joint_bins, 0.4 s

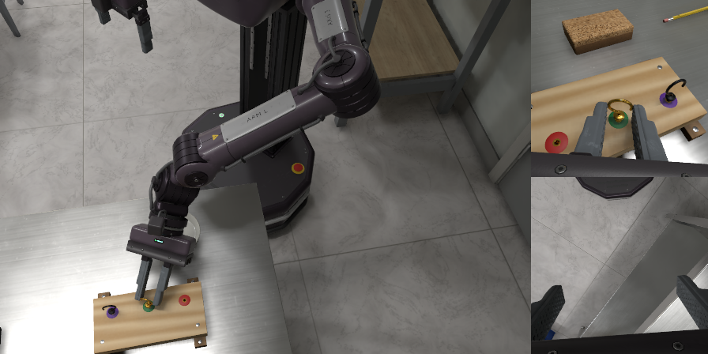R joints 161 8 -127 113 -36 56 -161, 375 -2 266, 0 0 -100, 0 100 0, 110. L joints 98 48 -123 90 -34 -44 -36, 685 344 57, 76 33 -56, 40 -92 -1, 24. Torso joints 670. Camera 809 665 946, -44 -31 -85, -63 77 5

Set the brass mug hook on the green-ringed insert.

128 128 128 128 128 128 128 255 132 140 119 134 155 143 97 44 128
